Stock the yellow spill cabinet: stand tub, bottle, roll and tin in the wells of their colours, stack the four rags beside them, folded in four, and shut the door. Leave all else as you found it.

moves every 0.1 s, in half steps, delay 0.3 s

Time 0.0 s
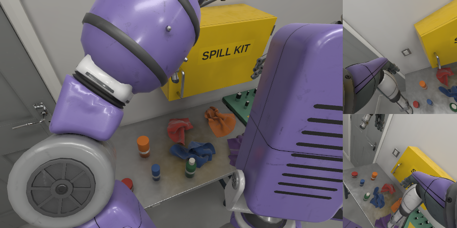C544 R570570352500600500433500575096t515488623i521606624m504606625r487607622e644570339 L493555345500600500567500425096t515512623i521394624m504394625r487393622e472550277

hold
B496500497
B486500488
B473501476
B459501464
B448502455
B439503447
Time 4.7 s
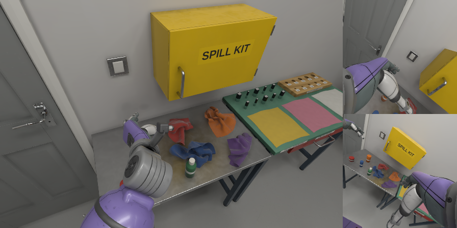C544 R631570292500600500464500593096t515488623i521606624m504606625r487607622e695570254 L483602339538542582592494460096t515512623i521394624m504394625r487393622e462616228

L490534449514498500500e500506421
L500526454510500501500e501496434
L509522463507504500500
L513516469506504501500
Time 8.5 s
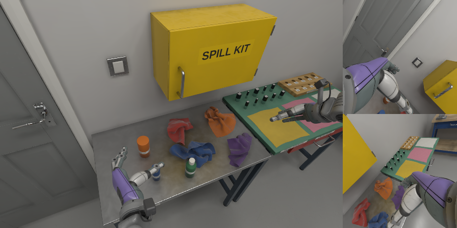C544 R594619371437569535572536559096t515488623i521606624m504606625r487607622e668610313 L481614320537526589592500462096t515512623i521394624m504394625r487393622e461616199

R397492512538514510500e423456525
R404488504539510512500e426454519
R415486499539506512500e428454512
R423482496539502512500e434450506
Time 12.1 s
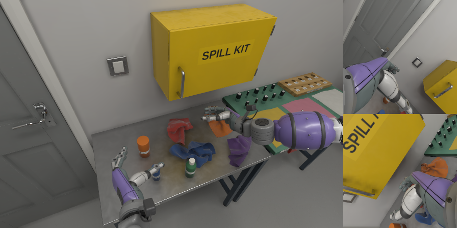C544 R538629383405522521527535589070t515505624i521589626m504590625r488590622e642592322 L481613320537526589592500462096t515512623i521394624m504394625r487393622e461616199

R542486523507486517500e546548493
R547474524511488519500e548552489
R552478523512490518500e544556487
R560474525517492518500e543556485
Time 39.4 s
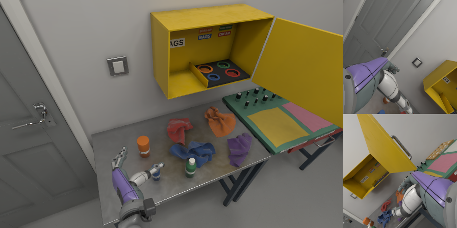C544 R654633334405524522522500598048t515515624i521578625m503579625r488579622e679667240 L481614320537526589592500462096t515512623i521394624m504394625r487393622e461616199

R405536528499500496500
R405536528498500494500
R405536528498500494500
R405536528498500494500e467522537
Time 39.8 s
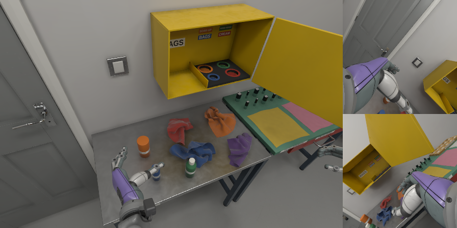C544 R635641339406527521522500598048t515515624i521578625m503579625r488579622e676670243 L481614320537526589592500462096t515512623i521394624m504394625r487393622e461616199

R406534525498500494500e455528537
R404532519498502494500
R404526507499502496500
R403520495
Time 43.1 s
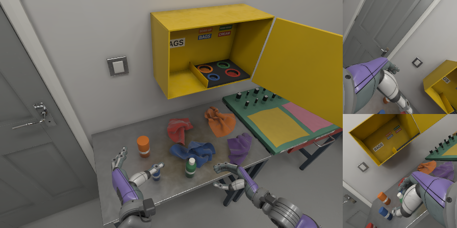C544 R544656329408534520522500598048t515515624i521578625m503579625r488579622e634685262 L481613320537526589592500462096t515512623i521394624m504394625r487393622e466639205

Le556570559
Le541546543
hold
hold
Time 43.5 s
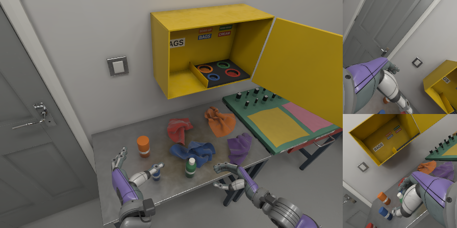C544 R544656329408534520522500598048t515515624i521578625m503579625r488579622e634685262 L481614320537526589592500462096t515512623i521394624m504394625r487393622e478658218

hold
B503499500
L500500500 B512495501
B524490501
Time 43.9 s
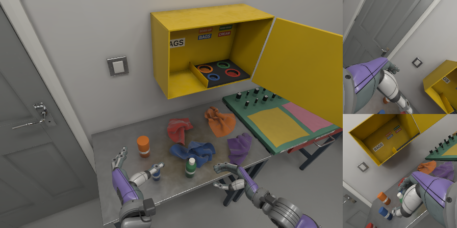C544 R544656329408534520522500598048t515515624i521578625m503579625r488579622e634685262 L481614320537526589592500462096t515512623i521394624m504394625r487393622e481661221

B536484502
B546480502
B554476503
B559474503
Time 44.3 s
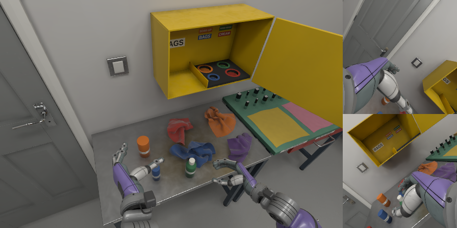C544 R544656335408534520522500598048t515515624i521578625m503579625r488579622e634685267 L480613326537526589592500462096t515512623i521394624m504394625r487393622e480661225

B563473503
B564473503
B561474503
B555476503
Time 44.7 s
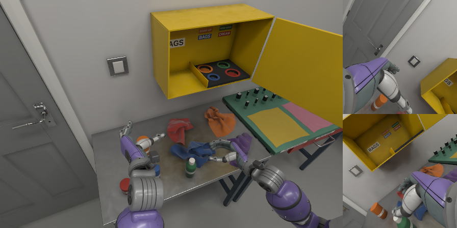C544 R544656363408534520521500598048t515515624i521578625m503579625r488579622e635685297 L481613353536526590593500463096t515512623i521394624m504394625r487393622e482661254

B546480503
B537484502
B526489501
B514494501
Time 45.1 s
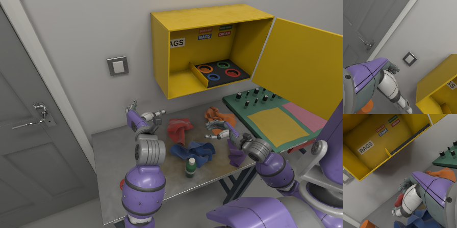C544 R543656388408534519520500598048t515515624i521578625m503579625r488579622e635685322 L480614378535526590593500464096t515512623i521394624m504394625r487393622e482661278

hold
hold
hold
hold
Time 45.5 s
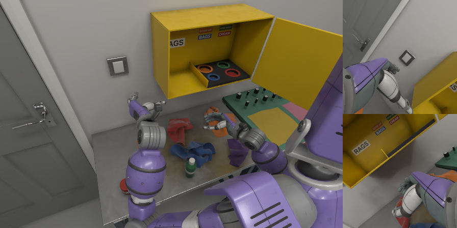C544 R543656396408534518519500598048t515515624i521578625m503579625r488579622e635685330 L480614386535526590593500464096t515512623i521394624m504394625r487393622e482661286

hold
hold
hold
L487538495497508502500t500497501i500503501m500503500r500503500
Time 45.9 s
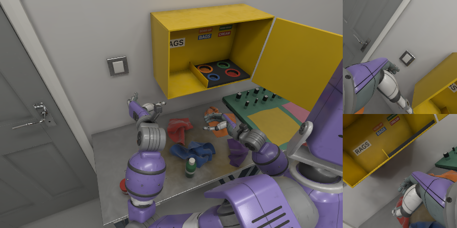C544 R543656395408534518520500598048t515515624i521578625m503579625r488579622e635685330 L480614385535526590593500464096t515512623i521394624m504394625r487393622e482661285

L472576490492516506500t500496501m500501500r500505500
L463596484490520507500t500484504i500509503m500505501r500504500
L462596482490520507500t500497501i500501501m500501500
L464594486491520504500t500502500m500502500
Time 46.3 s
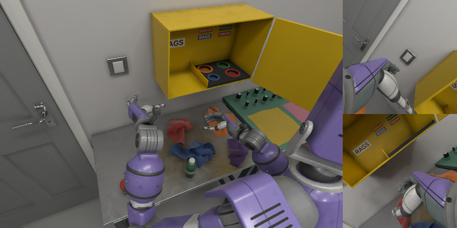C544 R543656395408534518520500598048t515515624i521578625m503579625r488579622e635685330 L478621384539529587591501459096t515510624i521396625m504396625r488396622e483662279

L465592487491520504500i500498499
L464596486490520507500
L464594486490518507500
L465594487490518507500
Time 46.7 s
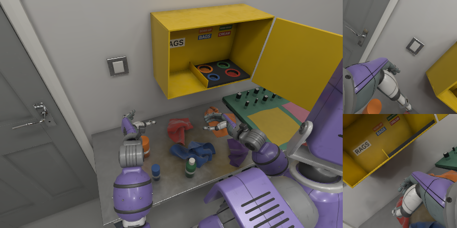C544 R543656395408534518520500598048t515515624i521578625m503579625r488579622e635685330 L471641381550537578584501446093t515507625i521400626m504398625r488398622e483661265

L469592490492518506500
L479582495493514504500
L491574501493510504500
L501564509495508503500
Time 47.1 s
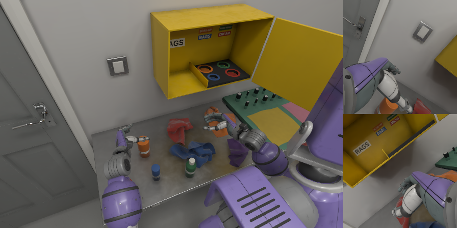C544 R543656395408534518520500598048t515515624i521578625m503579625r488579622e635685330 L464660378558544569576501435093t515508624i521403627m504398625r488398622e482659261

L509560513
L514556517
L517548518
L518542519
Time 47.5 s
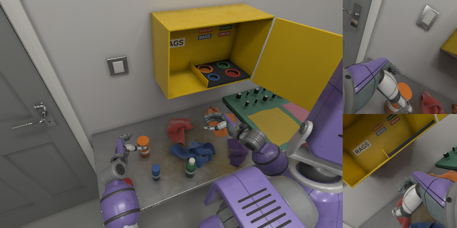C544 R543656395408534518520500598048t515515624i521578625m503579625r488579622e635685330 L463674379561547564572500431093t515508624i521403627m504398625r488398622e484662264

L516536516
L516532516
L512524514
L508514509
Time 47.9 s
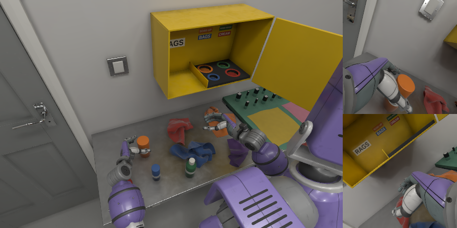C544 R543656395408534518520500598048t515515624i521578625m503579625r488579622e635685330 L467683382561547564572500431093t515508624i521403627m504398625r488398622e488666267

hold
hold
hold
hold
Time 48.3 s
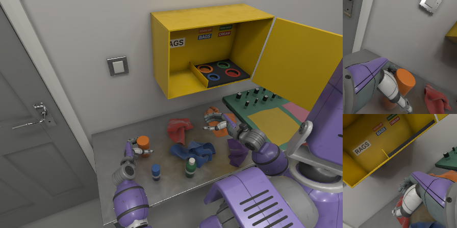C544 R543656395408534518520500598048t515515624i521578625m503579625r488579622e635685330 L469686384561547564573500431093t515508624i521403627m504398625r488398622e489668269

Lt500496501m500502500r500503500
Lt500494501i500498499m500505500r500505500
Lt500494500i500498499r500505500
Lm500505500r500505500
Lt500497499i500496498m500505500r500505500
Lt500496500m500505500r500505500
Lt500495500i500491498m500505500r500505500
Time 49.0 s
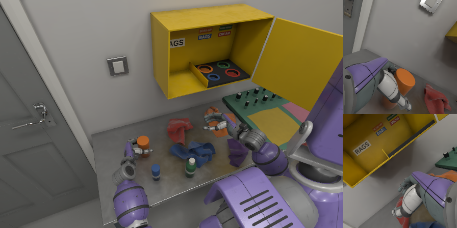C544 R543656395408534518520500598048t515515624i521578625m503579625r488579622e635685330 L469686384561547564573500431085t515503625i521405627m504402625r488402622e489668269

Lt500494500m500505500r500505500
Lt500495500m500505500r500505500
Lt500495500m500505500r500505500
Lt500495500m500505500r500505500
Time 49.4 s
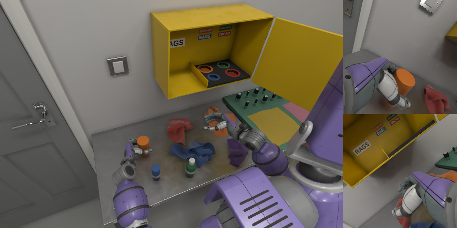C544 R543656395408534518520500598048t515515624i521578625m503579625r488579622e635685330 L469686384561547564573500431078t515498624i521402627m504408625r488409622e489668269

Lt500495500m500505500r500505500
Lt500496500m500505500r500505500
Lt500496500m500505500r500505500
Lt500496500m500505500r500505500
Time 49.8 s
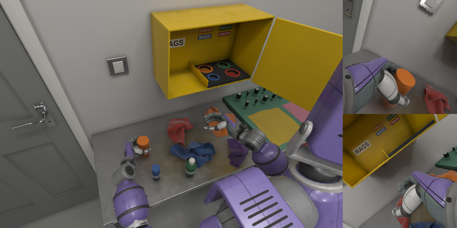C544 R543656395408534518520500598048t515515624i521578625m503579625r488579622e635685330 L469686384561547564573500431070t515491624i521398626m504415625r488415621e489668269

Lm500499500r500505500
Lt500496500i500501500m500501499r500492500
Lt500485499i500506502m500504499
Lt501476496i500511502m500508498r500493500
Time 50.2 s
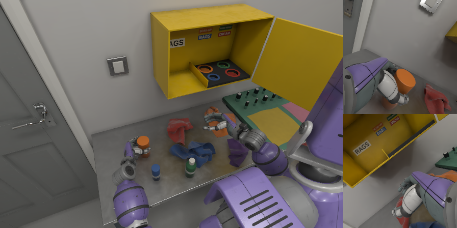C544 R543656395408534518520500598048t515515624i521578625m503579625r488579622e635685330 L469686384561547564573500431065t515488624i521398626m504419626r488421622e489668269

Lt501476496i500510502m500509499
Lt500478495i500509501m500514498r500504500
Lt499482496i500506500m501518497
Lt499481496i500507500m501519497
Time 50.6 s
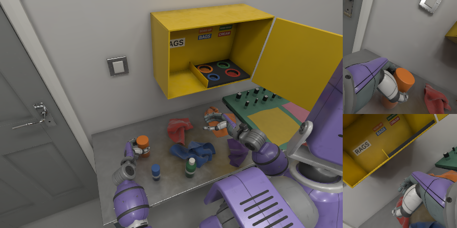C544 R543656395408534518520500598048t515515624i521578625m503579625r488579622e635685330 L469686384561547564573500431054t517481624i521409628m504415625r488413622e489668269

Lt499480495i500504500m501519496r500504500
Li500501500
L500498500
L500486500
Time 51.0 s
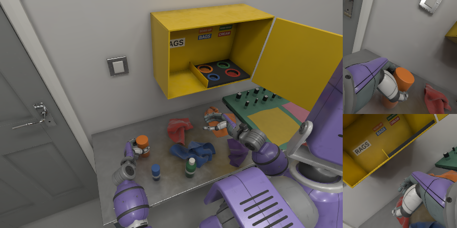C544 R543656395408534518520500598048t515515624i521578625m503579625r488579622e635685330 L469686384561547564573500431052t517481624i521414628m504416626r488417622e489668269

L500470500
L500454500t498479495r500501500
L501444497
L501428494
L503416493r501503500
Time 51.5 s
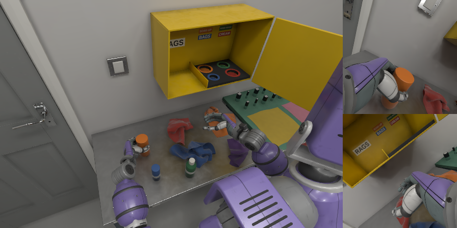C544 R543656395408534518520500598048t515515624i521578625m503579625r488579622e635685330 L469683384561547564573500431052t517481624i520414628m504416626r487417622e489667269

L504404492
L511400491
L519398492500498500500
L530400494500496500500
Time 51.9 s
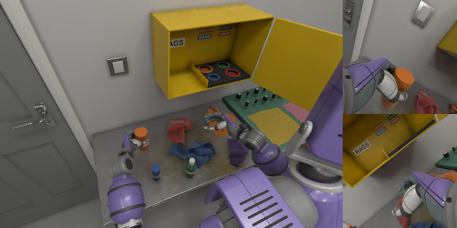C544 R543656395408534518520500598048t515515624i521578625m503579625r488579622e635685330 L469665383561547564573500431052t516481624i520414628m504416626r488416622e483661266

L541400497500492500500
L551404497500490500500
L558408500500490500500
L560410500502490499500
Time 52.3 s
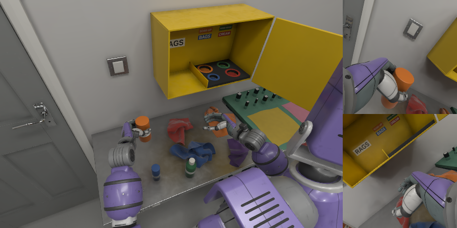C544 R543656395408534518520500598048t515515624i521578625m503579625r488579622e635685330 L475644382559547566575500434052t516481624i520414628m504416626r488416622e478654266

L562408502502488499500
L562412502500488500500
L565414504500490500500
L568424512500492500500
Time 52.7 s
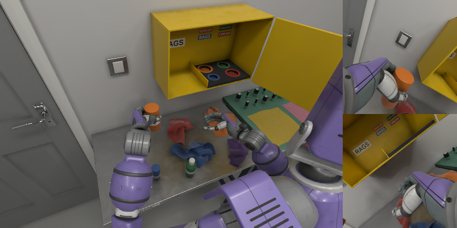C544 R543656395408534518520500598048t515515624i521578625m503579625r488579622e635685330 L487626382553547571580500440052t516481624i520414628m504416626r488416622e474650273

L575438522500492500500
L581450530500492500500
L589464539500492500500
L593474546500494500500
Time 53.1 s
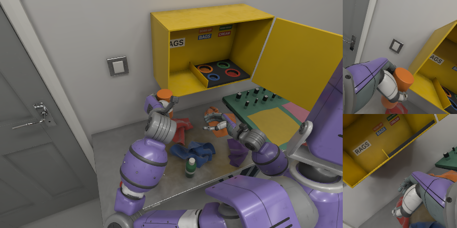C544 R543656395408534518520500598048t515515624i521578625m503579625r488579622e635685330 L500610384548547574584500446052t516481624i520414628m504416626r488416622e471643291

L596478549502494499500
L597480551502492499500
L595480552500492500500
L593482553500492500500t498479495r500502499
